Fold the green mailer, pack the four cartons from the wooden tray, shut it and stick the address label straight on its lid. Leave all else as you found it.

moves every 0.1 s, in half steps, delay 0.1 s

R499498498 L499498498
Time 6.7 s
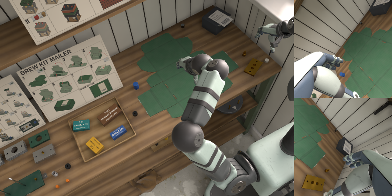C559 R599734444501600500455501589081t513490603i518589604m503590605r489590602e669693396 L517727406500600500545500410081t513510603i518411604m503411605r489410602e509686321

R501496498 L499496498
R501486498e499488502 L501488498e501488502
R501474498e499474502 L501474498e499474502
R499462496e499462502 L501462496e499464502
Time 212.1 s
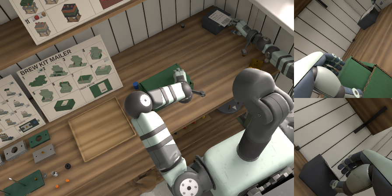C559 R580780512456561566458421545026t512520604i518559605m503559606r490559603e635753406 L510773427497594535508535407062t516497605i518421605m503423605r489430602e471693353

L497522488487510499500t498504500
L498522494494506500500t498501500
L499520498496502499500
L499518498t499500500i499502500
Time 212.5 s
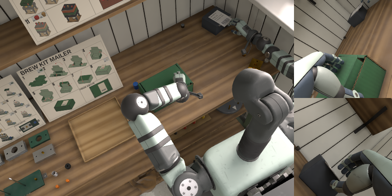C559 R580780512456561566458421545026t512520604i518559605m503559606r490559603e635753406 L510777425499597525501525403073t514502605i518416605m503417605r489419602e468694352

L499520498t499500500m500501500
L499520498i500502500e496522509
L499514498m501502501
Li501501500m501503502
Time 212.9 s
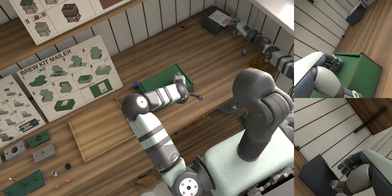C559 R580780512456561566458421545026t512520604i518559605m503559606r490559603e635753406 L510780425499597525502525403072t513502605i517418605m503417604r489419602e467696353

L499512498
Lm500504502
Lm500504502
Lm500505502
R499498502 L497506497496504499500
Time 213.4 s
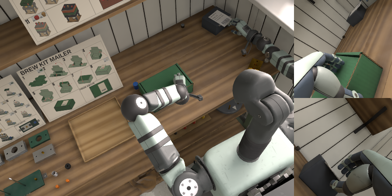C559 R580780512456561566458421545026t512520604i518559605m503559606r490559603e635753406 L510780425499596526502526404072t513502605i518418605m503417605r489419602e467697353

R492500517 L480474489503512497500m501506502
R485500529 L460442482513522495500t500498500i500502500m501504501r500501500
R482494527 L436438476519524495500t500495500i500505500m500503499r500504500
R487492522 L415460468517520495500t500494500i500507500m500505499r500506500
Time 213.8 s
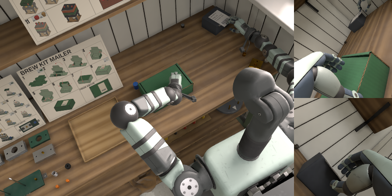C559 R578780518456561566458421545026t512520604i518559605m503559606r490559603e630754409 L504772423504595532491533406068t513501605i518420605m504422606r489420602e459695345

R489496521 L405478469515518496500t500492500i500509500m500508499r500508500
R491500521 L400486473515518496500t500491500i500506500m500505500r500510500e427550403
R495500514 L398490473515518496500t500489500i500507500m500506500r500511500e440554404
L395492470514518496500t500489500i500508500m500507500r500511500e456550410
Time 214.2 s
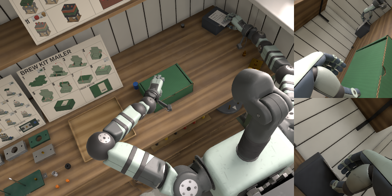C559 R576780523456561566458421545026t512520604i518559605m503559606r490559603e619753413 L483767417512590543480544413050t513492605i518429605m504429605r489430602e440702323

R501496496 L396492467514518496500t500490500i500510500m500510500r500511500
L399490469516518498500t500490500i500511500m500511500r500511500
L397490471516518498500t500490500i500511500m500512500r500511500
L404494473514516496500t500490500i500511500m500511500r500506500
